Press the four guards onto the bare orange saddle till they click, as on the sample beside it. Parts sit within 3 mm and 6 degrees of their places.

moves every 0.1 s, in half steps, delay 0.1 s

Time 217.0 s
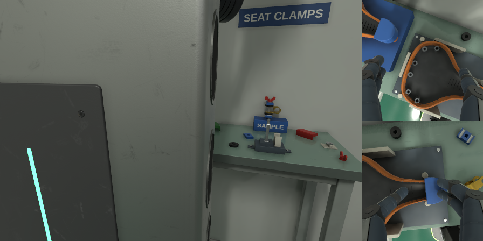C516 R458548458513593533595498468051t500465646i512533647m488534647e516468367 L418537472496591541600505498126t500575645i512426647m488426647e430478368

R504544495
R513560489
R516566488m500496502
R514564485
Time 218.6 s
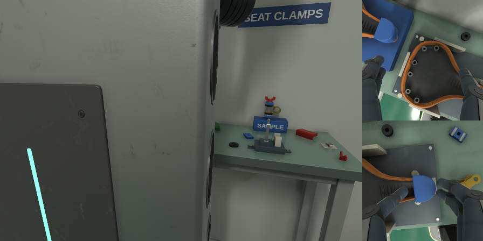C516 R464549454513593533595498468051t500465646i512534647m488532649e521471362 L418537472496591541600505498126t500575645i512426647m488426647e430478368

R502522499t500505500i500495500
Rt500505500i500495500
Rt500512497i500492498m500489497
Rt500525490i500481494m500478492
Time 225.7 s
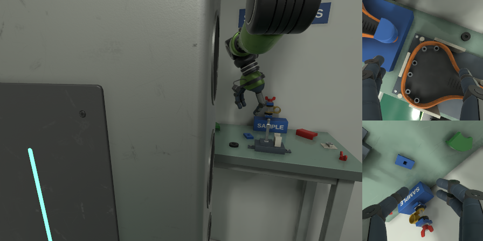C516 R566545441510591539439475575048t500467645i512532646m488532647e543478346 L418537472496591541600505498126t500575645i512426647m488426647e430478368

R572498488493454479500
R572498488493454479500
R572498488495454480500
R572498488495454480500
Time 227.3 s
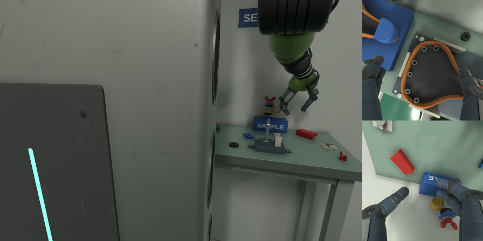C516 R607545436509592538401511497048t500467645i512532646m488532647e545478339 L418537472496591541600505498126t500575645i512426647m488426647e430478368

hold
hold
hold
R498500499
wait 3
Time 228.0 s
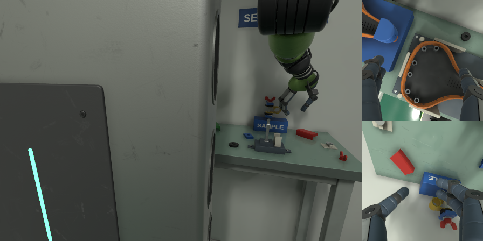C516 R606545436509592538401511497048t500467645i512532646m488532647e545478338 L418537472496591541600505498126t500575645i512426647m488426647e430478368

R522504496500484494500
R543510493497470489500
R561520490496458484500
R563528490496456482500
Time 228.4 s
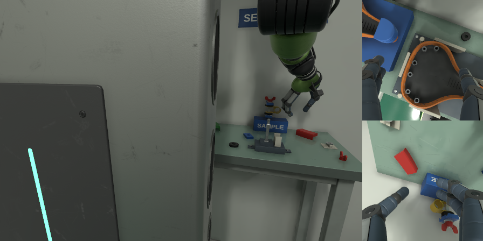C516 R611547435509592538403516484048t500467645i512532646m488532647e546478339 L418537472496591541600505498126t500575645i512426647m488426647e430478368

R559534489496458482500
R550534491498464483500
R538528492499472487500
R526520495501480490500
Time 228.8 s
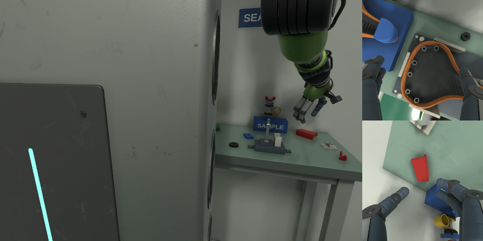C516 R620552434508592538410524463048t500467645i512532646m488532647e549478341 L418537472496591541600505498126t500575645i512426647m488426647e430478368

R516510496500488494500
hold
hold
hold
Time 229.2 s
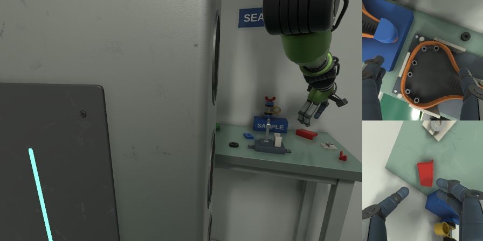C516 R622554434509592539413526458048t500467645i512532646m488532647e550478342 L418537472496591541600505498126t500575645i512426647m488426647e430478368

hold
R500504500499500504500
R501510502495500509500
R502522507491500518500
R503534511489500526500
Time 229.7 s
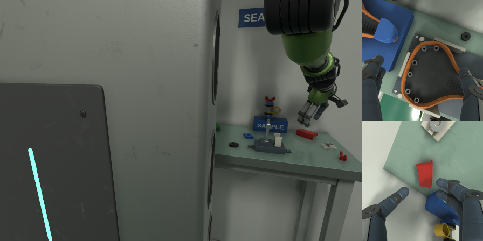C516 R622555434506593537412523458048t500467645i512532646m488532647e551478343 L418537472496591541600505498126t500575645i512426647m488426647e430478368

R505544514488500530500
R505548512488500528500
R504546509490500522500
R501540504491500516500
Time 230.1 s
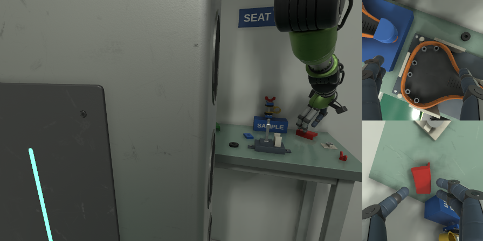C516 R623562436492595531410506457048t500467645i512532646m488532647e558475351 L418537472496591541600505498126t500575645i512426647m488426647e430478368

R499530502
R500520500
R498512499
hold
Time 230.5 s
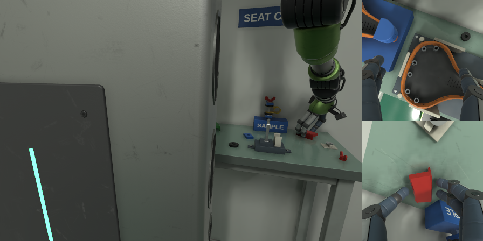C516 R623568437486595528410500457048t500467645i512532646m488532647e564473357 L418537472496591541600505498126t500575645i512426647m488426647e430478368

R499500498
Ri500500501
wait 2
Rt500508500i500492500m500492500
Rt500512500i500488500m500488500
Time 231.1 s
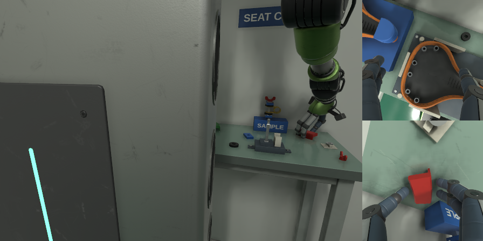C516 R623568437486595528410500457047t500467645i512532647m488531647e564473357 L418537472496591541600505498126t500575645i512426647m488426647e430478368

Rt500512500i500488500m500488500
Rt500511500i500487500m500489500
Rt500502499i500498499m500497499
Rt500508497i500494497m500493497
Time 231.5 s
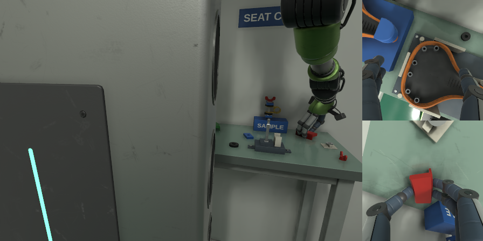C516 R622568437486595528410500457030t500477646i512524648m488523648e564473357 L418537472496591541600505498126t500575645i512426647m488426647e430478368

Rt500514494i500490496m500489495
Rt500512495i500492497m500491496
R501496498t500508497i500494498m500492497 L503498497502500501500
R501488498i500493498 L508498494506500502500
